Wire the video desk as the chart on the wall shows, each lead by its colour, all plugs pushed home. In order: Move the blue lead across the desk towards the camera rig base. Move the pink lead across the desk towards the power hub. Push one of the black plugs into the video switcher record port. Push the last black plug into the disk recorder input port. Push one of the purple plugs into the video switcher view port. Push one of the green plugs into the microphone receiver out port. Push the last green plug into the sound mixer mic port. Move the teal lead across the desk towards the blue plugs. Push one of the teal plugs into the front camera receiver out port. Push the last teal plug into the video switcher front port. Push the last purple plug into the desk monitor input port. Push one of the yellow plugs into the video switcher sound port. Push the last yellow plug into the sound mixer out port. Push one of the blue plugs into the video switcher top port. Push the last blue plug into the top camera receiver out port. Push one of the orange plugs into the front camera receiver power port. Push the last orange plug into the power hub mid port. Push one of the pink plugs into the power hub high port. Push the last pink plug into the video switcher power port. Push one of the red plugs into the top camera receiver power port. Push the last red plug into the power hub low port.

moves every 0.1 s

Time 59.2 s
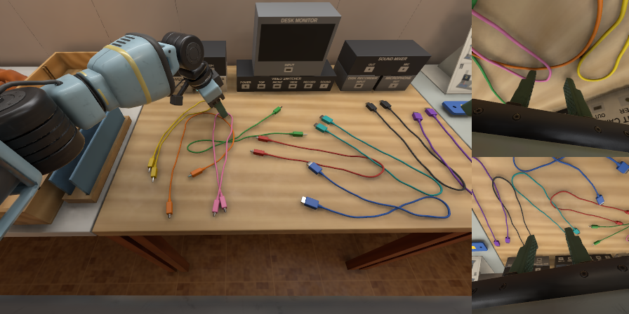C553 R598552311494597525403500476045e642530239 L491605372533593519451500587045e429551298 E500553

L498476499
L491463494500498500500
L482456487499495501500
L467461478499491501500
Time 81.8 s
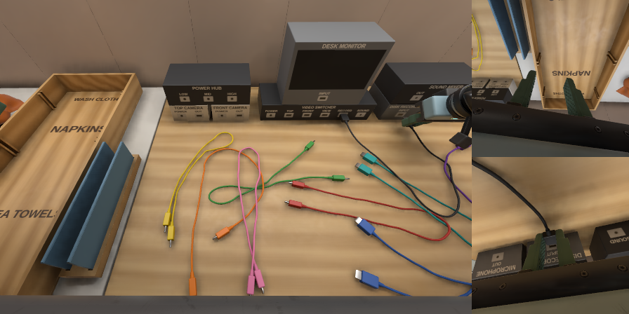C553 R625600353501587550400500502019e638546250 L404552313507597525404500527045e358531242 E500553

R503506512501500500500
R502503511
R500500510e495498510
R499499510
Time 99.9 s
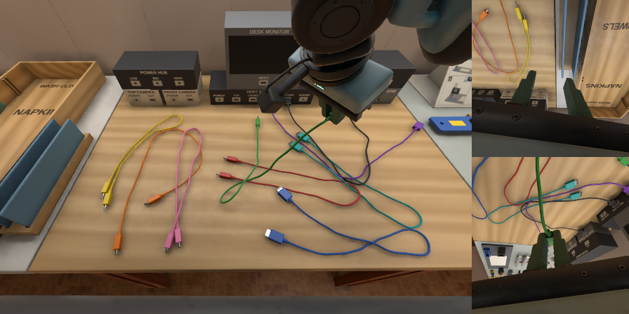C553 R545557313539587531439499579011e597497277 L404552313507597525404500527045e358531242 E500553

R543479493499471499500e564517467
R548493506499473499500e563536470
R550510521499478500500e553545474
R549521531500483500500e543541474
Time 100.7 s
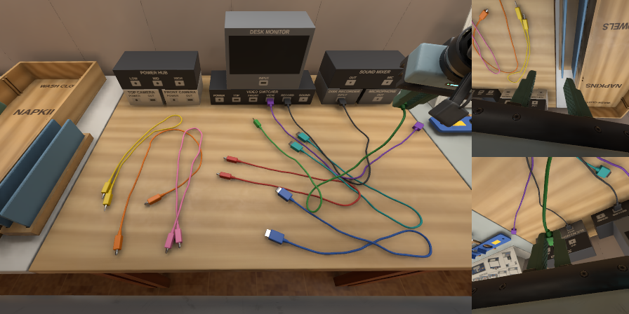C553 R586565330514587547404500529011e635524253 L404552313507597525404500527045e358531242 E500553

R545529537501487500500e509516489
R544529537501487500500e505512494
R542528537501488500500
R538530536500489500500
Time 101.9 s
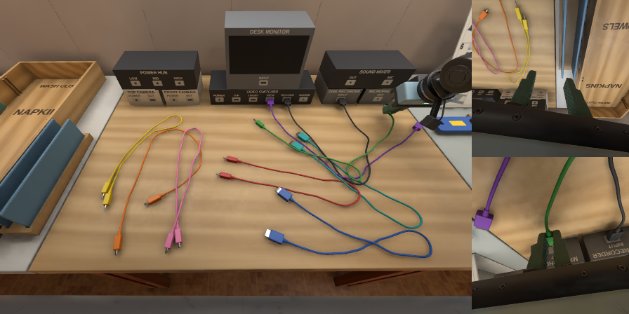C553 R615600366500587550400500501011e629537264 L404552313507597525404500527045e358531242 E500553

R499500501
hold
R500501502
R501503508501500500500
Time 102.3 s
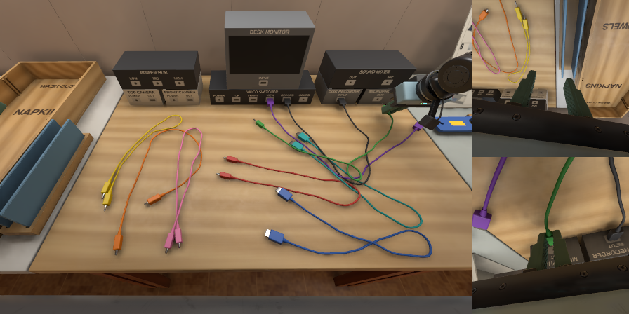C553 R615600366500587550400500501011e629538265 L404552313507597525404500527045e358531242 E500553

R501505516503500500500
R501504518503500500500
R500503516
R500501514501500500500
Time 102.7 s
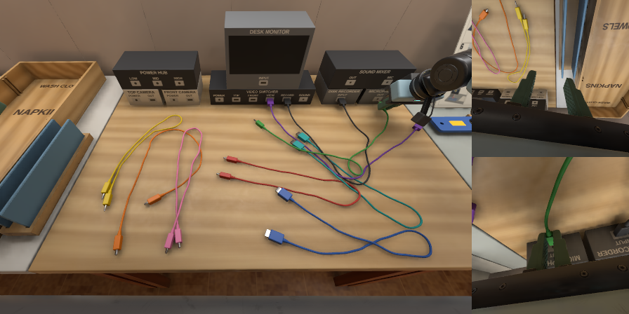C553 R616602373500585553400500501011e625540269 L404552313507597525404500527045e358531242 E500553

R500500513
R500499514
R498499514
R498500510
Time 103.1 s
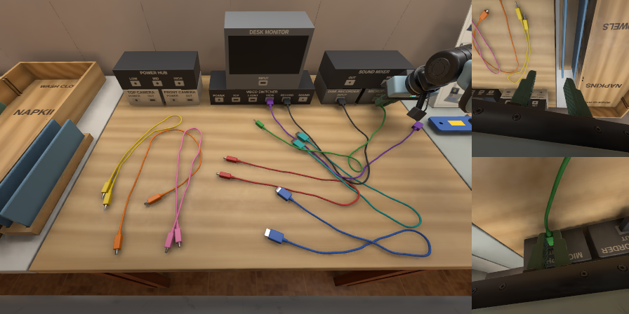C553 R616602377501586552400500502011e621541274 L404552313507597525404500527045e358531242 E500553

hold
R498500505
hold
R498500505503500500500
R498501504507500500500
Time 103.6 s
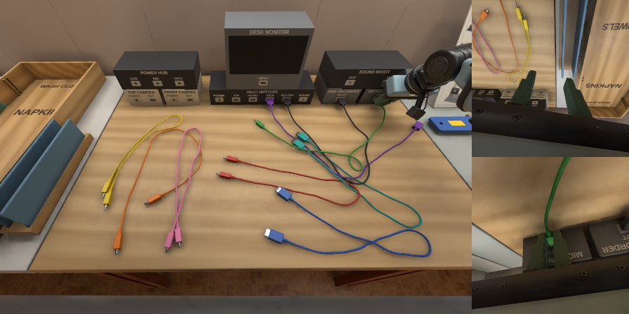C553 R616602378501585552400500502011e621541274 L404552313507597525404500527045e358531242 E500553

R498501503511499500500
R498500507509499501500
R498499511
R498499513
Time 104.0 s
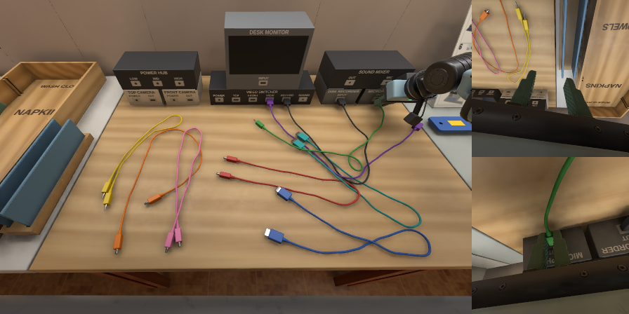C553 R616602378500581559400500501011e623542272 L404552313507597525404500527045e358531242 E500553

R498499514
hold
hold
R498499507e501495499
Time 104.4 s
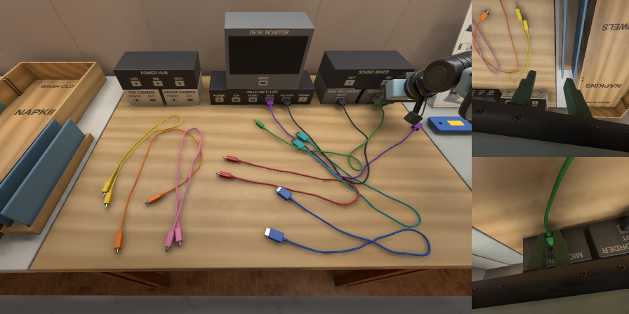C553 R616602379501581558400500501011e623542273 L404552313507597525404500527045e358531243 E500553

R498499500e507495493
R498499493
R497498486502500500500
R496496481497500500500
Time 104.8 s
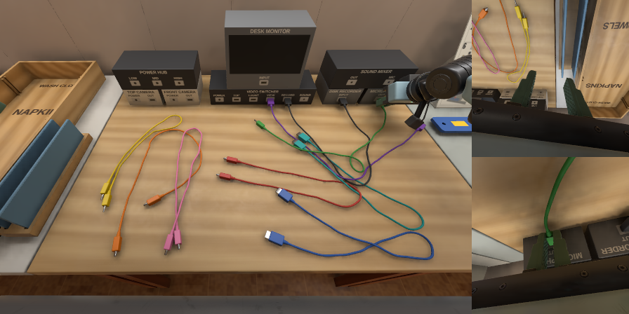C554 R616602375502579561400501502011e626540267 L404552312507597524404500527045e358531241 E500553

R495494477492499501500
R494492480490499501500
R497494489491499500500
R498499496
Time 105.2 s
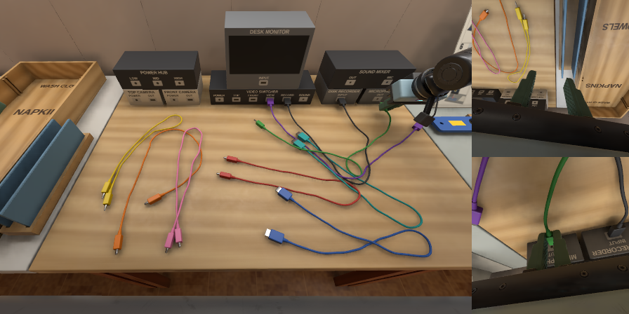C553 R615600369501586551400500501011e627538267 L404552313507597525404500527045e358531242 E500553

R500500499498500500500
R500499499
hold
R501501501
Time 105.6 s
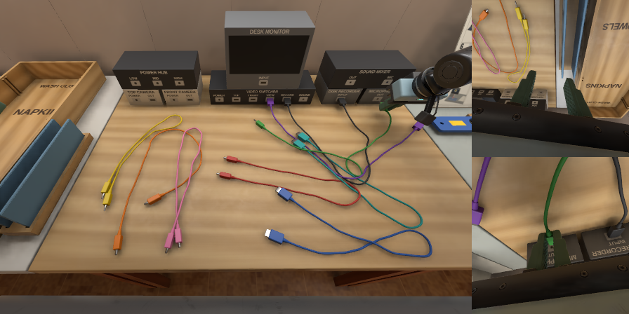C553 R615600369501587550400500501011e627538267 L404552313507597525404500527045e358531242 E500553

R503503506502500500500
R504505510504500500500
R503505511504500500500
R501502511
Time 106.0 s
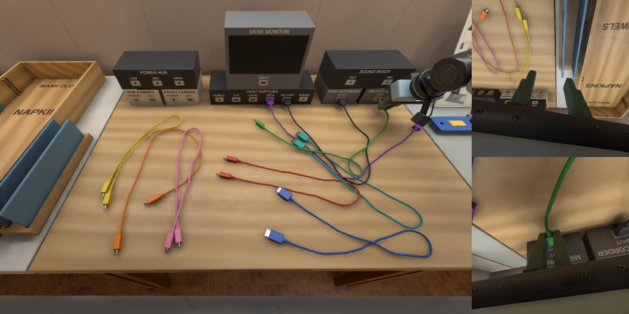C553 R616601373501584554400500501011e626540269 L404552313507597525404500527045e358531242 E500553

R500500510
R500500510
R499499512
R499499512
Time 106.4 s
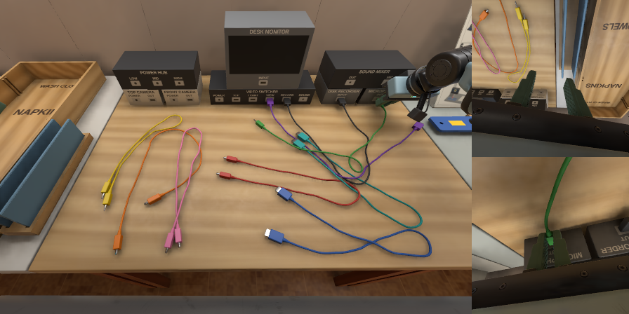C553 R616602377501585553400500501011e622541273 L404552313507597525404500527045e358531242 E500553

R499499509
hold
hold
R499499504
R499499504502500500500
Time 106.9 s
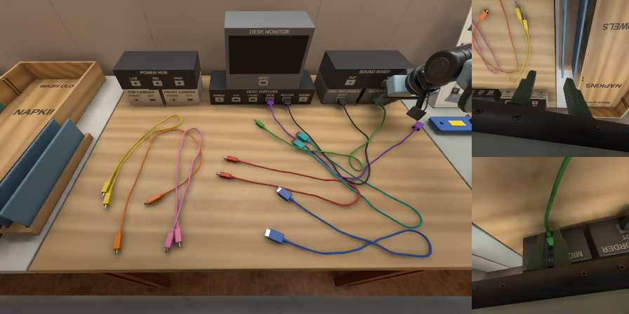C553 R616602378501585553400500501011e621541274 L404552313507597525404500527045e358531242 E500553

R500500504507500500500e506498494
R500500503511500500500e511498489
R499500507509500500500
R499499511
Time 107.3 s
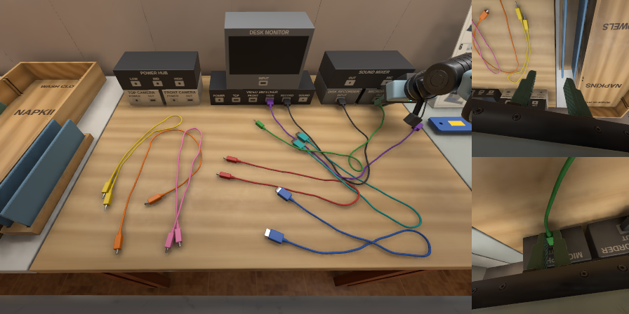C553 R616602378501580560400500501011e624541271 L404552313507597525404500527045e358531242 E500553

R499498513
R499498514
hold
hold
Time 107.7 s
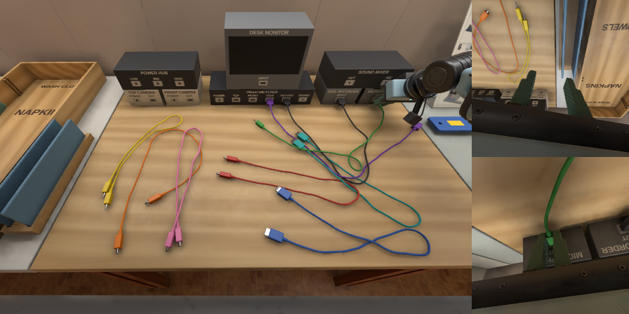C553 R616602379501581559400500501011e623542273 L404552313507597525404500527045e358531243 E500553

R500499507
R500499502
R499499500
R499498499
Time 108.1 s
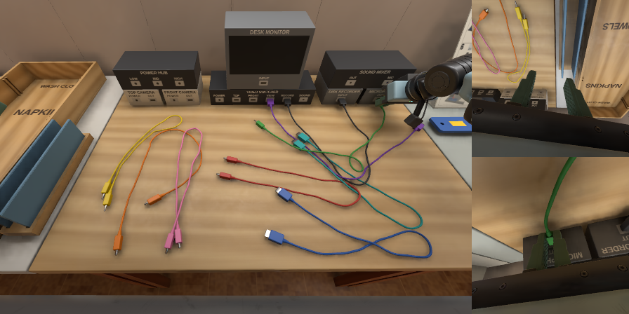C553 R616602377501580561400500502011e625541270 L404552313507597525404500527045e358531242 E500553

hold
R498498499
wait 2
R499498499501499501518
hold
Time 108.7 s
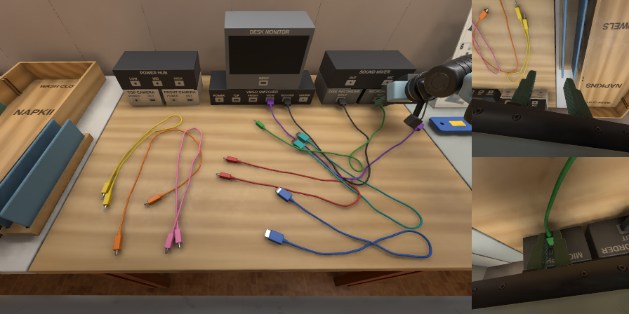C553 R616602377501579561400500501018e625541269 L404552313507597525404500527045e358531242 E500553

R500499498501500500500
hold
R501496497
R500487492
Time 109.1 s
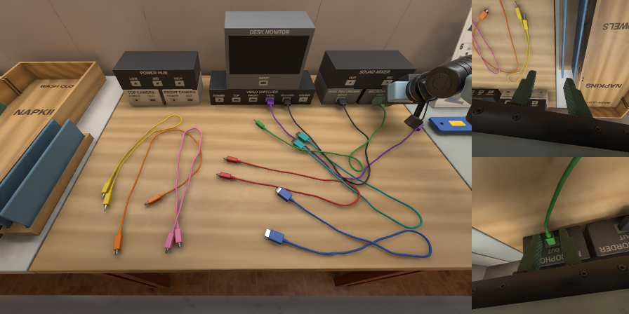C553 R616601377501579562400500501029e626541268 L404552313507597525404500527045e358531242 E500553

R500476485
R499467478
R492464475499498500500e516483477
R480467476499495500500e512485482
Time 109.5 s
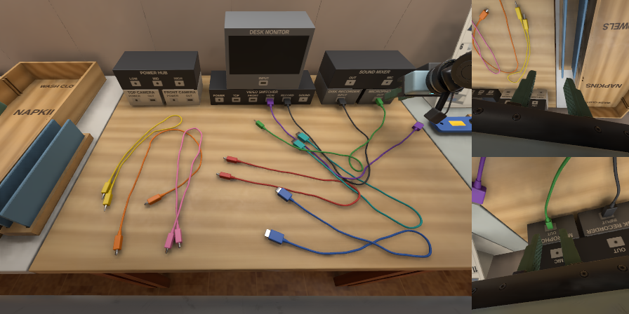C553 R615588368500579562400500500029e632535260 L404552313507597525404500527045e358531242 E500553

R464477481498493500500e504490492
R448488489497489500500e495492506
R438497494497487500500e489494515
R435501495497487499500e485495520
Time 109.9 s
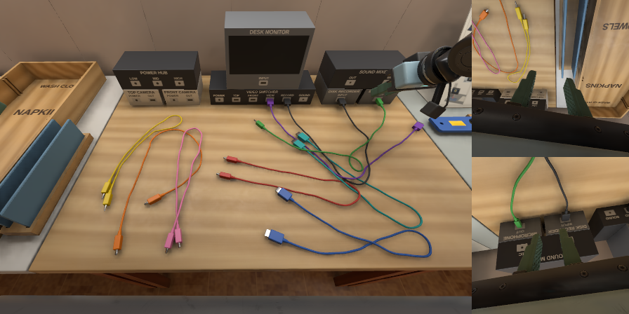C553 R598582363492580559401500488029e631531261 L404552313507597525404500527045e358531242 E500553

R436502495497486499500e482496523
R437501496497486500500e480495523
R436502496497486500500e477494524
R436502496497487499500
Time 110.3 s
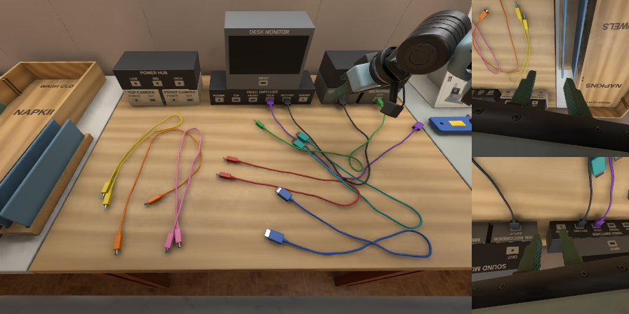C553 R566583361480583552406500465029e622529271 L404552313507597525404500527045e358531242 E500553

R437500495498487499500
R437501495498486499500e470498524
R438502495498486499500e465497525
R439503496497487499500e464499523
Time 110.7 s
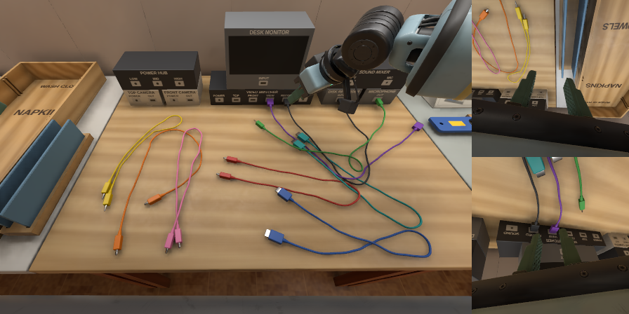C553 R538583359472585545415500447029e609528282 L404552313507597525404500527045e358531242 E500553

R448506496498489499500e466502520
R461509497499492499500e473505514
R477515498499495500500e485507508
R490517499
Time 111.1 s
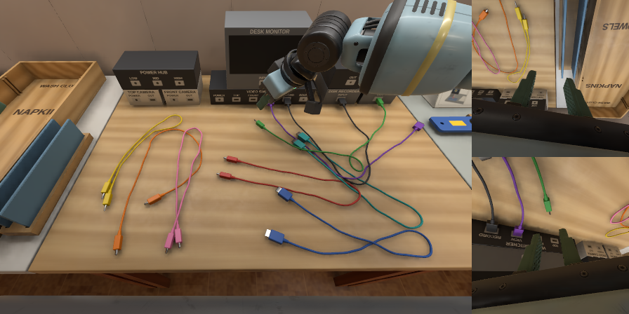C553 R520587358468587538423500436029e597529289 L404552313507597525404500527045e358531242 E500553

R498514499500499500500
R500506500
hold
hold
hold
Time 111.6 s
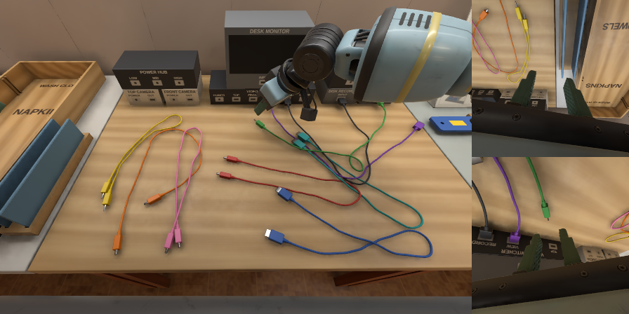C553 R520591358468587538424500436029e597531290 L404552313507597525404500527045e358531242 E500553

R501508500500501500500
R501518500500503500500
R501526499500503500500
R501528500500502500500
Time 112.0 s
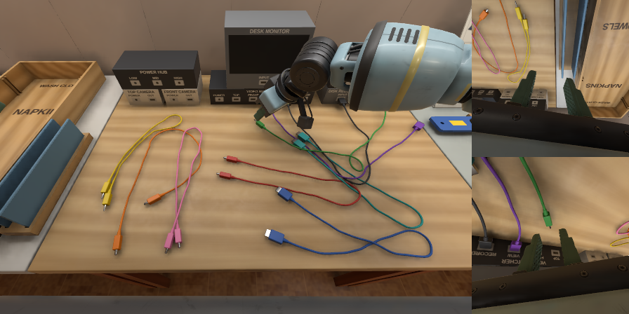C553 R520597358469587539422500438029e596534290 L404552313507597525404500527045e358531242 E500553

R501525500
R501519500e498506501
R500510500
R500502500500500500471
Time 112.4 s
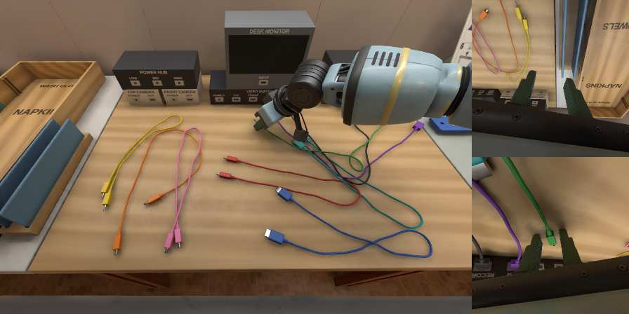C553 R520606358469587539421500439029e596538291 L404552313507597525404500527045e358531242 E500553

hold
hold
hold
R499499499
